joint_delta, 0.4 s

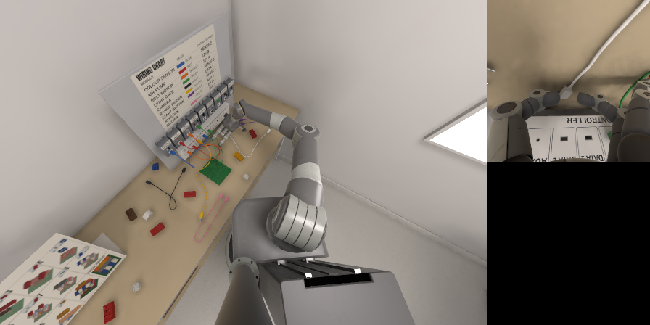R joints 28 105 82 74 -111 63 -118, 747 225 19, 20 40 -90, -82 56 7, 28, tips 0 -27 158, 30 121 160, 0 24 160, -30 122 160. Torso joints 854. Base. Head -4 62. Camera 4 152 924, 47 -3 -88, -7 -100 0

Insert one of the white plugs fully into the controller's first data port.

R487508495481500488504501t500500500i500506494m500500500r500505494 B500500500 E501500
